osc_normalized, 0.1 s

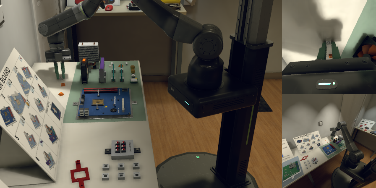R 594 -368 19, 2 21 -98, -100 9 0, 14. Base. Camera 829 1122 705, -35 -81 -47, -92 39 0

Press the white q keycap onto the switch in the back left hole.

[0.005, -0.005, 0.025, 0.000, 0.000, 0.000, 0.79, 0.000, 0.000, 0.000]
